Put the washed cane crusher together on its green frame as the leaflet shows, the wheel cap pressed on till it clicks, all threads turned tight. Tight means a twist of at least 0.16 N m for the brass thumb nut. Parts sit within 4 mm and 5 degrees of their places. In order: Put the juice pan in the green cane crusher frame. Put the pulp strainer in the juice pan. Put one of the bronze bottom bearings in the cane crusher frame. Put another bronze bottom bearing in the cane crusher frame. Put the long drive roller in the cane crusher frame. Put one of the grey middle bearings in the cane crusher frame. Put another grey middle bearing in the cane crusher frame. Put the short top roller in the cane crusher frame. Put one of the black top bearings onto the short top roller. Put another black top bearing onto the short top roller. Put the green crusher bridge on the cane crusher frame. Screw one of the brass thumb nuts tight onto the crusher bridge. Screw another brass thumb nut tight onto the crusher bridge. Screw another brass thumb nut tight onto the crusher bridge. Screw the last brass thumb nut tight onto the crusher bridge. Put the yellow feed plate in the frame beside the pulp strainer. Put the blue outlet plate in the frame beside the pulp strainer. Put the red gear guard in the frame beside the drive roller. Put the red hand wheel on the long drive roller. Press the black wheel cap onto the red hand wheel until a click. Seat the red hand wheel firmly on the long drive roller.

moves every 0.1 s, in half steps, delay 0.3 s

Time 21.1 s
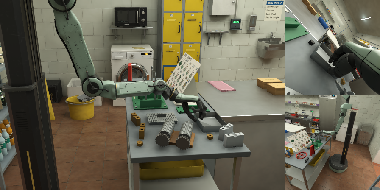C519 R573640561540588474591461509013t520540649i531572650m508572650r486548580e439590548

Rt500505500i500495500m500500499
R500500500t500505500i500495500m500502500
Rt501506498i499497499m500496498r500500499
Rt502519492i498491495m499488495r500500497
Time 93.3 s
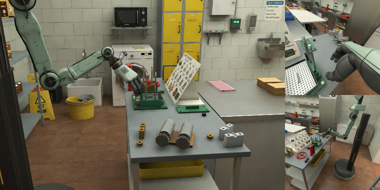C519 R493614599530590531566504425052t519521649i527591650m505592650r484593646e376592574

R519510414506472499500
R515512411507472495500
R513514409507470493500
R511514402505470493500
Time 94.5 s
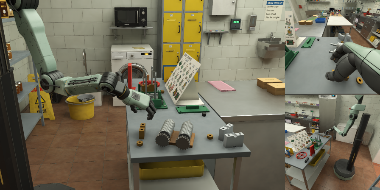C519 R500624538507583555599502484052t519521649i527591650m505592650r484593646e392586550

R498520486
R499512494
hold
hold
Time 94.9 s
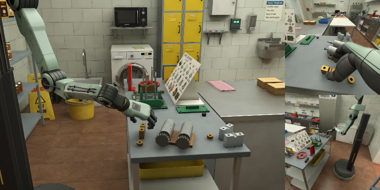C519 R499631530505583555600500490052t519521649i527591650m505592650r484593646e395584545

R500500500
hold
R502508502t500504500i500497500m500497500r500497500
R503522509t500506500i500495500m500495500r500495500
R502536513t500506500i500495500m500495500r500495500
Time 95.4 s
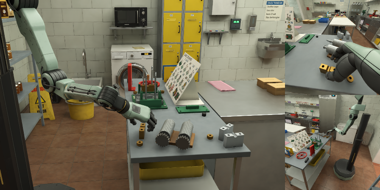C519 R499632529506583555599500490052t519521649i527591650m505592650r484593646e395584545

R501542508t500505500i500495500m500495500r500495500
R499538504t500504500i500495500m500495500r500495500
R500524500t500504500i500495500m500495500r500495500
R500512500498500500500t500504500i500495500m500495500r500495500
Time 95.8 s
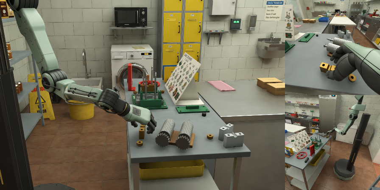C519 R499638531505583555600500490041t519527649i527586650m505587650r484588646e395584546

R500504500t500504500i500495500m500495500r500495500
Rt500504500i500495500m500495500r500495500
Rt500505500i500495500m500495500r500495500
Rt500505500i500495500m500495500r500495500
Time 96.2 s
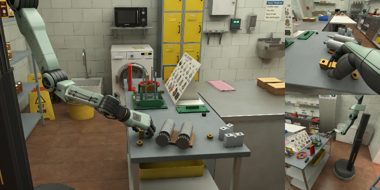C519 R500642531506584555600500490031t520531649i527581650m505581650r484582646e395584546

R500502500t500505500i500499500m500498500r500495500
Rt500508498i500495499m500498499r500494500
Rt501517495i499490497m500496498r500498499
Rt502526491i499486495m500493497r500496498
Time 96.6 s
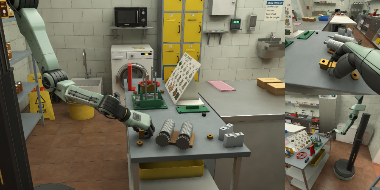C519 R500642531506584554600500490021t520535649i527575650m505575650r484575646e395584546

Rt502525491
Rt502526491i500484495m501491497r500497499
hold
hold
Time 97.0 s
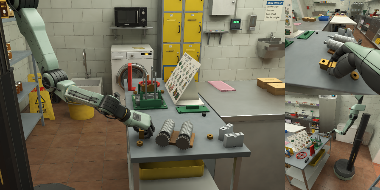C519 R500642531506584554600500490018t520537649i527574650m505575650r484574645e395584546

R500486500m500492497
R500468502
R501442506500506500500
R502424514500512500500
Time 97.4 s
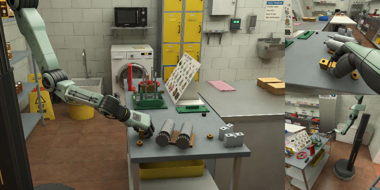C519 R500642531505584554600500490018t520537649i528574650m505574650r484574645e395584546

R501420533502518500500
R501422551502524500500
R503426563500530500500
R507428568500534500500
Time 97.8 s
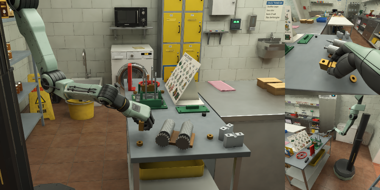C519 R500630533509584553599500484018t520537649i527574650m505574650r484574645e392586549

R504430570502536498500
R505434568502536498500
R505440568502536500500
R505444568502536500500
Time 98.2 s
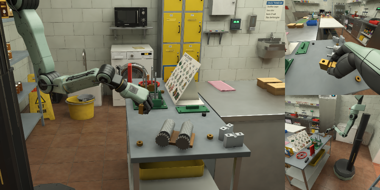C519 R501614547521584550592500461018t520537649i527574650m505574650r484574645e384590558

R505448568502534500500
R505448568502534500500
R507450568502536500500
R506452570500536500500
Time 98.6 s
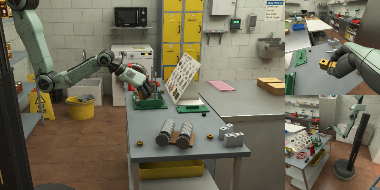C519 R503601563536584541575500434018t520537649i527574650m505574650r484574645e380591567

R508454574500536500500
R507456578502536500500
R508460583502536500500
R510462587500536502500
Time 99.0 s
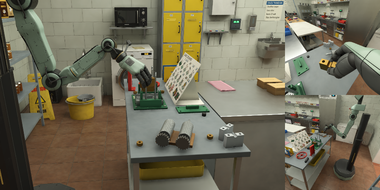C519 R505592576545584531557500418018t520537649i527574650m505574650r484574645e384590571

R511462593500534502500
R512464597502534502500
R511474593502530502500
R508484585500524500500
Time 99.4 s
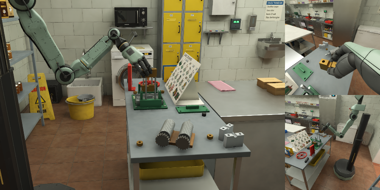C519 R507583594552583517532500405018t520537649i527574650m505574650r484574645e396586583

R505498564500516500500
R505508543502508500500
R502514525
R500512510502500500500
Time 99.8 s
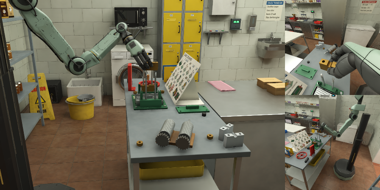C519 R509579613555583506511500401018t520537649i527574650m505574650r484574645e407577599

R500508502
hold
hold
hold
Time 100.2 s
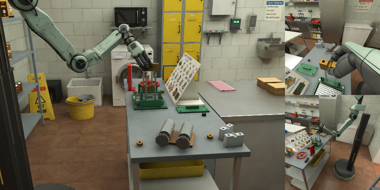C519 R510582618555583505508501400018t520537649i527574650m505574650r484574645e409575602

R498496500
R496498499498498498500
R496502499495492493500
R496506499
R496508499498498498500
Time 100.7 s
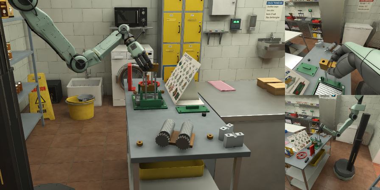C519 R510583618555583505509500400018t520537649i527574650m505574650r484574645e408575602

R498506500
R498508500
R498508500
R498508498
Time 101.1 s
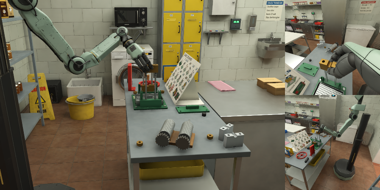C519 R510585618557582505512498401018t520537649i527574650m505574650r484574645e405577601

R498508498
R498508500
R498508500
R498506500
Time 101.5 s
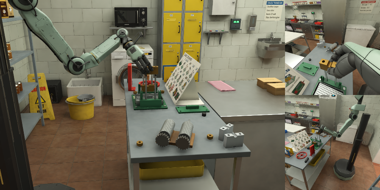C519 R510587618557582505512498401018t520537649i527574650m505574650r484574645e405578600

R498506500
R498508500
R498508500
R498506500
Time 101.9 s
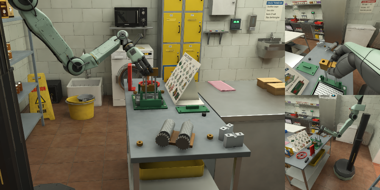C519 R510590618557582505512498401018t520537649i527574650m505574650r484574645e404578600

R498506500
R498506500
hold
hold
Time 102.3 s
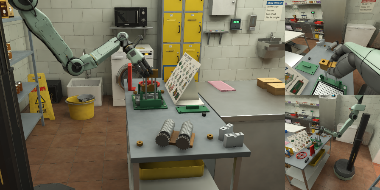C519 R510592618557582505512498401018t520537649i527574650m505574650r484574645e403579599

hold
R498510500
R498524500500502502500
R498536498
R500540498502502502500t501525491i499483494
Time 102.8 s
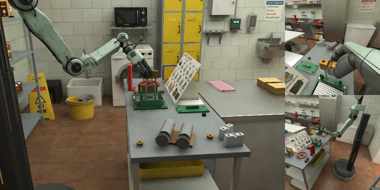C519 R510593618557582505512498401018t520537649i527574650m505574650r484574645e403579599

R498542500504502503500
R498540500502502502500
R498542500
R498542500
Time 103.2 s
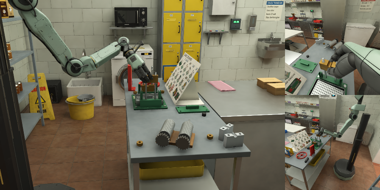C519 R510602618556583505510499401018t519537649i527574650m505574650r483574645e402579598

R498542500
R498542500502500500500
R496542499
R498540500
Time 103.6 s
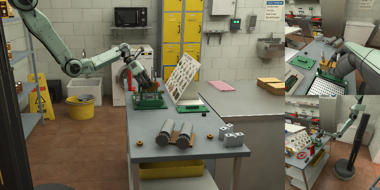C519 R510612618555583505510499400018t519537649i527574650m505574650r483574645e401580598

R498536500
R498530500
R498520500
R496512499
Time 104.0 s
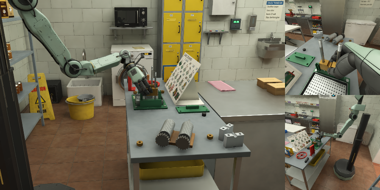C519 R510622618555584505510500400018t519537649i527574650m505574650r483574645e401581597

R496506499
hold
hold
R498500498500500502500t500513497i500492498m500496499r500499500
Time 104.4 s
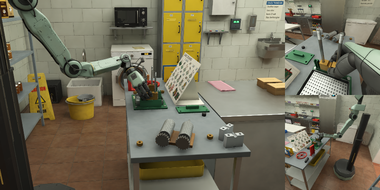C519 R510627618555583505510500400018t519536649i527574650m505574650r483574645e401581597

Rt499500500i500499500m500499500r500500501
R498498500t500499500i500501500m500501500r500501500
R496496499
R490488498t500500499i500501500m500501500r500501499
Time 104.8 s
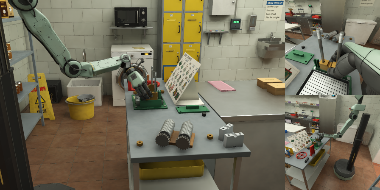C519 R510627618554584505510500400020t519535649i527574650m505574650r483575646e401581597

R482474499i500501500m500502500r500502500
R472456497t500496500i500505500m500505500r500506500
R462440496t500493500i500509500m500508500r500509500
R459428489498494502500t500491500i500511500m500510500r500510500
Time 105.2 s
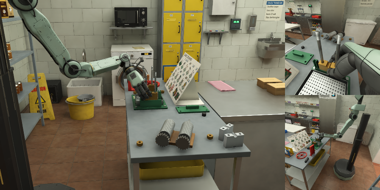C519 R508625618554584505510500400023t519533649i527575650m505575650r483575645e400581597

R461426481495486503500t500490500i500511500m500511500r500510500
R468456462493476507500t500490500i500510500m500511500r500511500
R477488447490468510500t500489500i500510499m500511499r500511500
R485504443490466510500t500489500i500511500m501510500r500511500
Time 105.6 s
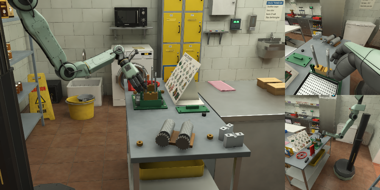C519 R499609616553585507515499401044t519524649i527588651m505587650r483588645e393585593

R491508446490466510500t501492500i500509500m501508500r500508500
R499510449490466510500i500505500m500505500
R508512453490466510500
R520514457492466511500t500499500
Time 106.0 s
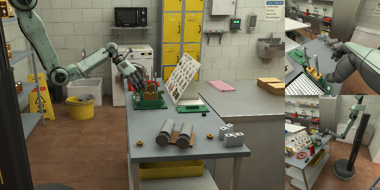C519 R495609604543589513540494408070t519511649i527601650m505600650r483601645e384590583

R527516460492468511500
R530516465492470509500
R529514471493474507500
R524512476495482507500
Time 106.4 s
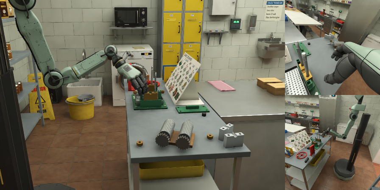C519 R498612595531594517562493422074t520509649i527602650m505603650r483603645e382591578

R521510481495486505500
R516508487498490502500
R510506490498494502500
R505502495
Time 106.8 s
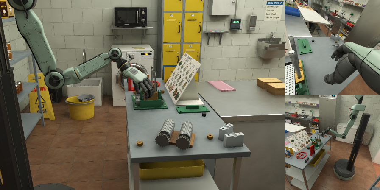C519 R503615590523596517574494433074t520509649i527602650m505603650r483603645e384590576

hold
R500500500
hold
hold
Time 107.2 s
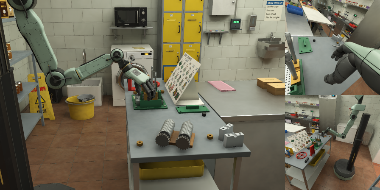C519 R504616588521596516577494436074t520509649i527602650m505603650r483603645e386590576

hold
hold
R502502500
hold
R500500500
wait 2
B499500498
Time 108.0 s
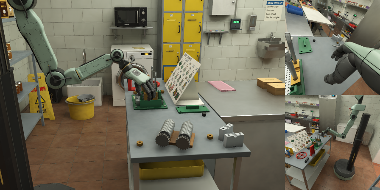C519 R505616588522596516576494436074t520509649i527602650m505603650r483603645e386590576

B498500493
B496500485
B494500476
B491500469
B489500462
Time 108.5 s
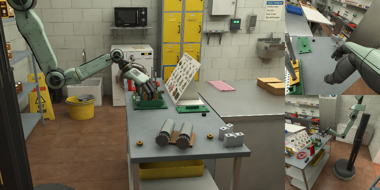C519 R504616586522596516576494435074t520509649i527602650m505603650r483603645e386590575

R498498498 B487501455
B486501449
R500500498 B484501446
B483501442
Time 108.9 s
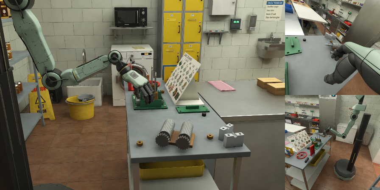C519 R501616569523596514569494427074t520509649i527602650m505603650r483603645e381590569

B482501437
B481501435
B481501434
B481501433
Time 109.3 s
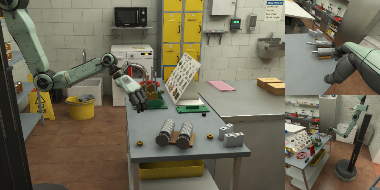C519 R492616540525596510555494417074t520509649i527602650m505603650r483603645e374590562

R500500500 B481501433
B481501435
B482501438
B483501441
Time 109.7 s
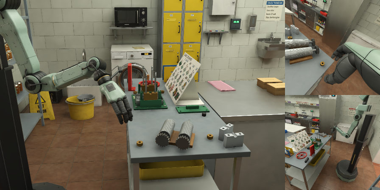C519 R477616514527596505539494408074t520509649i527602650m505603650r483603645e366590556

B484501445
B486501451
B488501457
B489501463
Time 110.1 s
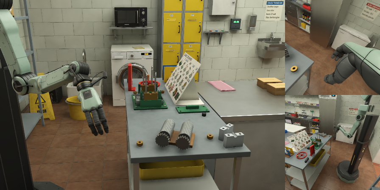C519 R457616489527596500521494402074t520509649i527602650m505603650r483603645e356590552

B491501470
R501500502 B493500477
B496500485
R502500503 B498500493
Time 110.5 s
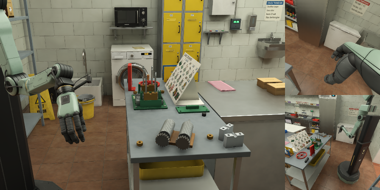C519 R437616472527596496506494400074t520509649i527602650m505603650r483603645e346590549

B502500498
B509500500
R502502499 B518500500
B526500500
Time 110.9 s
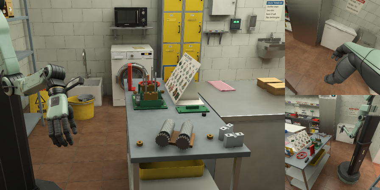C519 R432616469527596495503494400074t520509649i527602650m505603650r483603645e345590549

B534500500
B541500500
B547500500
B551500500
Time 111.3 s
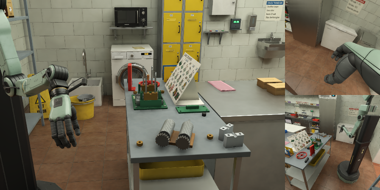C519 R439616463527596494503494400074t520509649i527602650m505603650r483603645e353590542

B556500500
B559500500
B562500500
B562500500
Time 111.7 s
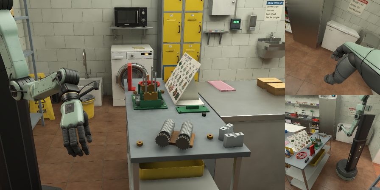C519 R455616449527596495503494400074t520509649i527602650m505603650r483603645e369590527

B561500500
B559500500
B557500500
B553500501
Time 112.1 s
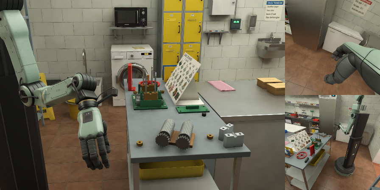C519 R472616432527596495503494400074t520509649i527602650m505603650r483603645e384590513

B548500501
B542500500
B535500500
B527500500
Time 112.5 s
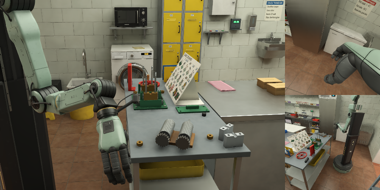C519 R493616414527596495503494400074t520509649i527602650m505603650r483603645e407590492

B519500500
B511500500
B504500501
B499500506
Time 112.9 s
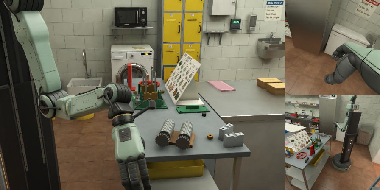C519 R503617405526596495503494400074t520509649i527602650m505603650r483603645e414590485

B497500514
B496500522
B495500529
R503500500 B494500536
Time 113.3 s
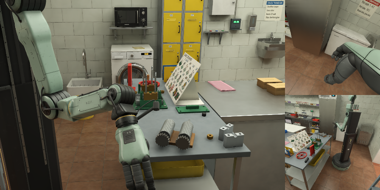C519 R505616404527596495504494400074t520509649i527602650m505603650r483603645e417590484

B493500543
R499498503 B493500548
B492500553
B490500558
